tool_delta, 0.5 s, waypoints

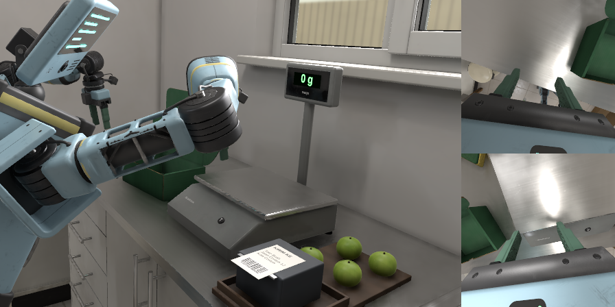R -23 278 1086, 13 99 7, 55 -1 -84, 69. L -429 293 1456, 12 99 12, 69 0 -73, 69. Base. Camera 464, 1 25 97, 100 -5 0

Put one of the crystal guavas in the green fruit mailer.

R516688513497498504500 L500500500
